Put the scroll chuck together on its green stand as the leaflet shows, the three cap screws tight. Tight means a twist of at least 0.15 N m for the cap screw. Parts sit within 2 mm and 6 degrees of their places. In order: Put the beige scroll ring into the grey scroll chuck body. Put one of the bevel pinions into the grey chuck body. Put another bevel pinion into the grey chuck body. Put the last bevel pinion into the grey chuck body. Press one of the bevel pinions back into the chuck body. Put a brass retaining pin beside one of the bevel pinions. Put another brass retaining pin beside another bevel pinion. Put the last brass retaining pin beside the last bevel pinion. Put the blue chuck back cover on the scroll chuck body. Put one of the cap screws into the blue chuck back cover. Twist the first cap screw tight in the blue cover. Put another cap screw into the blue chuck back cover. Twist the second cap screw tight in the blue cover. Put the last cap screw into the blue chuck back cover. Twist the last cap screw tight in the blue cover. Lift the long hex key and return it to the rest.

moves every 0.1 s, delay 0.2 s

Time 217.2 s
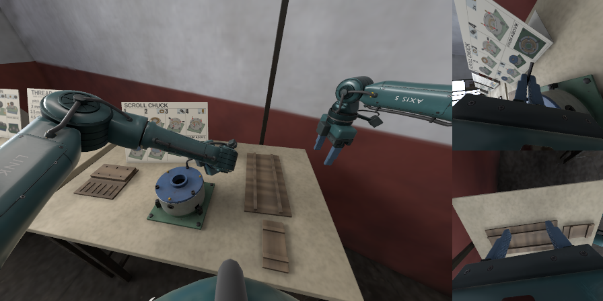C537 R582587353500600500494500400071e613525284 L474599369452552571530585457005e437533312

L499488500
hold
L500497501
hold
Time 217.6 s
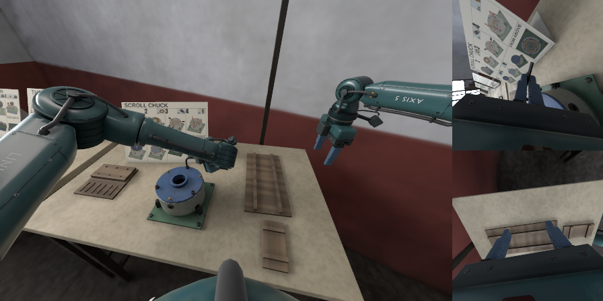C537 R582587353500600500494500400071e613525284 L474595369452552571530585457005e436531312

hold
L491498494499494499500
L479496486498487498500e492495498
L466492478498478497500e487494497
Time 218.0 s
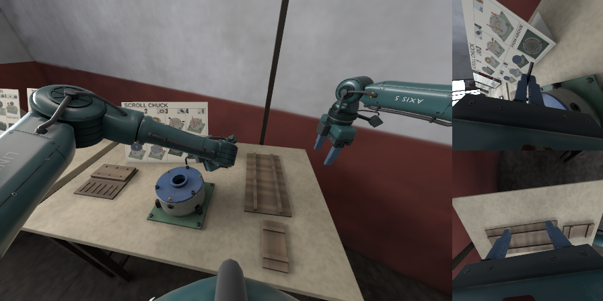C537 R582587353500600500494500400071e613525284 L474594369452552571530585457005e436531312

L457491471498472498500e483497497
L454497469500470500500e487496497
L457504471501471502500e493497498
L468507478502478503500e495501499
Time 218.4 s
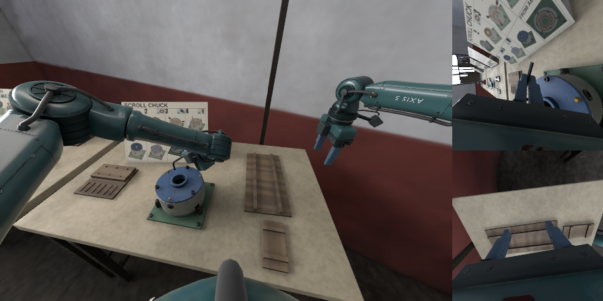C537 R582587353500600500494500400071e613525284 L460591360436556552545583466005e430529311

L480508485502486503500e499502500
L491506492501493502500e502499500
L498501498e501499500
hold
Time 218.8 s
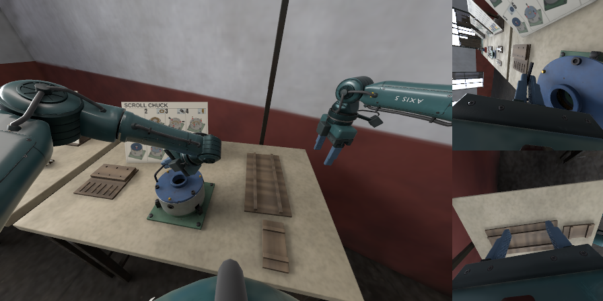C537 R582587353500600500494500400071e613525284 L446594350421553530551585485005e428529310

hold
hold
hold
L501505499499502499500
L502509498499504499500
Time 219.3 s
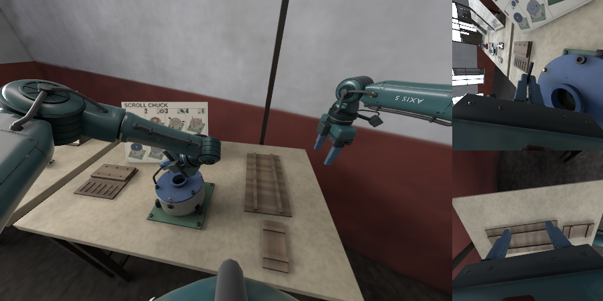C537 R582587353500600500494500400071e613525284 L445594350420552529551585486005e429529310

L502508499
L501506500500502500500
hold
hold
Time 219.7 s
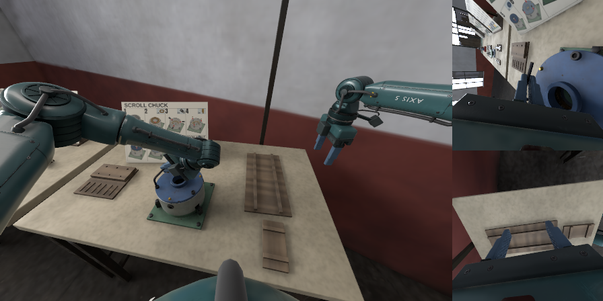C537 R582587353500600500494500400071e613525284 L446597349421553531551585483005e428530310

L500500500
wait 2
L501501500500501500500
L501503499500504500500
L503502499500506500500
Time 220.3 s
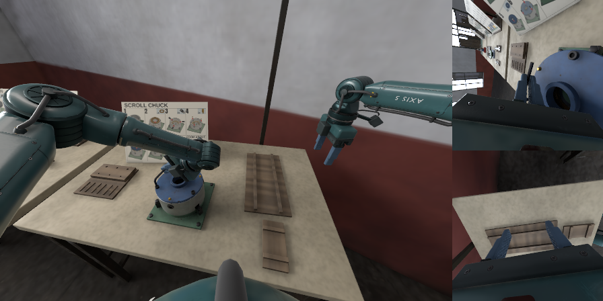C537 R582587353500600500494500400071e613525284 L446598350422553532551585483005e428530310

L504501498500508499500
L504501498499509499500
L504501497499509500500
L505501497500509500500
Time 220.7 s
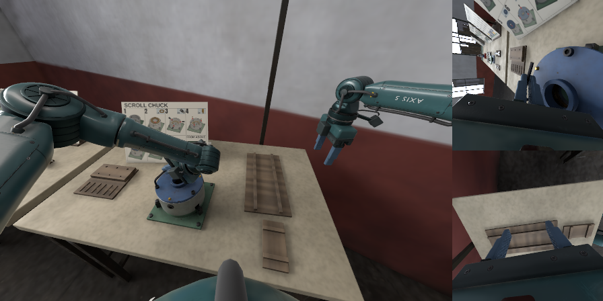C537 R582587353500600500494500400071e613525284 L447598349426553540549585478005e427529310

L505501496499510500500
L506501496499510499500
L506501495499510499500e498494498
L506501494499510500500
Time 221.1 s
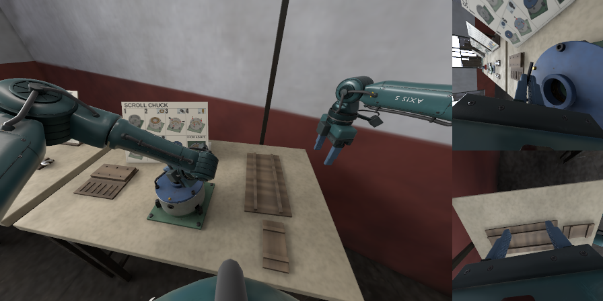C537 R582587353500600500494500400071e613525284 L449598348432553550545585472005e425528309

L506501494499508500500
L502501497498501500500
L499501499498494500500
L497500501499490500500
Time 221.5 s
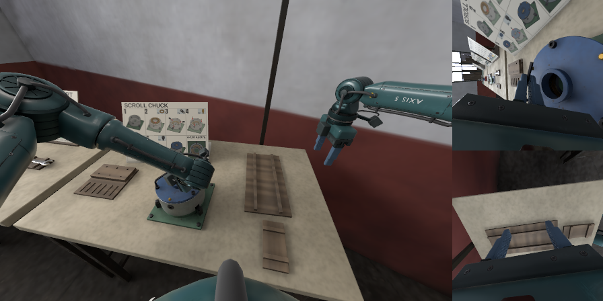C537 R582587353500600500494500400071e613525284 L450598347438553558541585467005e424526308

L496500502499490500500
L497500501
hold
hold
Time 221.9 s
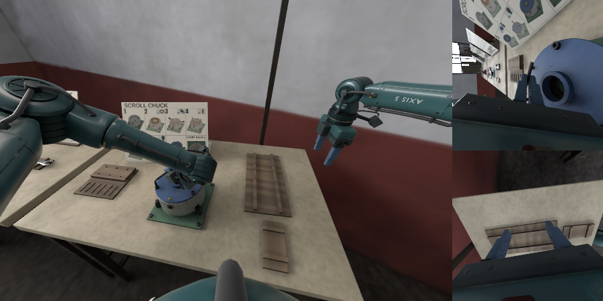C537 R582587353500600500494500400071e613525284 L449599348431554549545584471005e425528309

L500497500
L500494500
L500490500
L500489500
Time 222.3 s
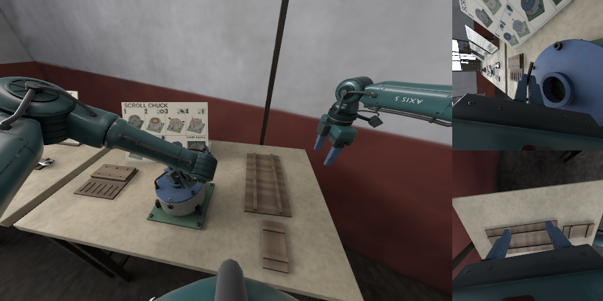C537 R582587353500600500494500400071e613525284 L449598348431554549545584471005e425528309

L500493500
hold
hold
L508498498500503499500
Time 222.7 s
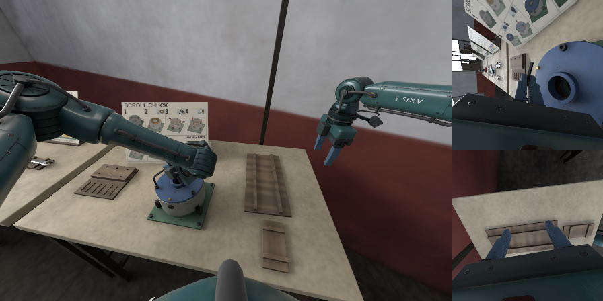C537 R582587353500600500494500400071e613525284 L449594348431554549545584471005e424525308

L517496495499507499500
L529494491499512499500e512491500
L539493489499516498500e516489500
L546493486499519498500e520491501
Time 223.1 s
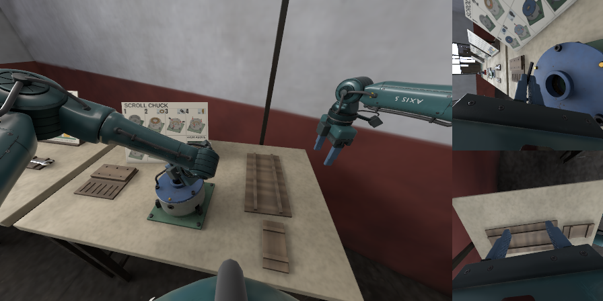C537 R582587353500600500494500400071e613525284 L454593347436555554544584467005e427523308

L550494485500521499500
L546501486501520500500
L539507489502517501500
L528509492502512501500
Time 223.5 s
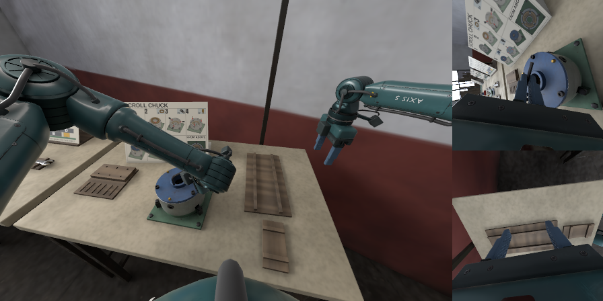C537 R582587353500600500494500400071e613525284 L472590341452556568536583456005e434521309

L518507495501507501500
L508503498500503500500
hold
L499500500
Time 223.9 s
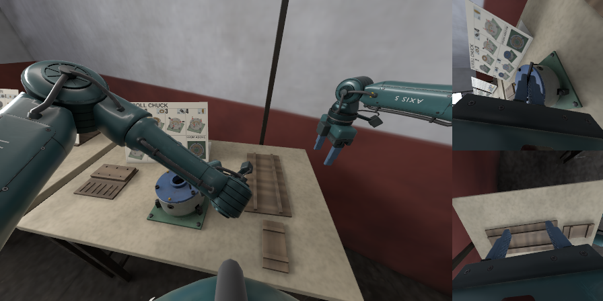C537 R582587353500600500494500400071e613525284 L485594337466554577525584452005e443523310

hold
L500500500
hold
L500503500
L501508500501501501500
L501511501
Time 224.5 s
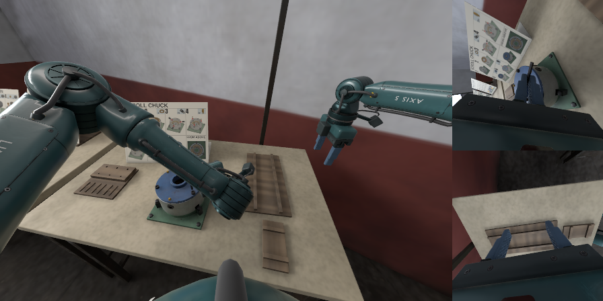C537 R582587353500600500494500400071e613525284 L485594338466554577526584452005e443523310

L501509501
L501506500e504501500
L500503499
hold
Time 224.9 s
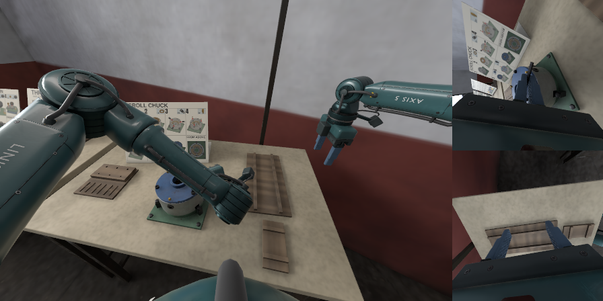C537 R582587353500600500494500400071e613525284 L486597338466553578524585453005e446525311

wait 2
L500501500
L500501499
L500501498
L500502498
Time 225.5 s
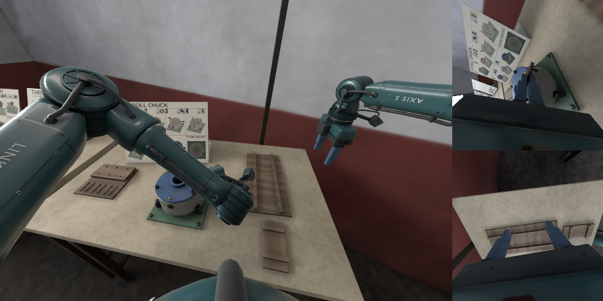C537 R582587353500600500494500400071e613525284 L486597338466552578524585453005e446525311

L500502499
hold
hold
L501501499499502500500
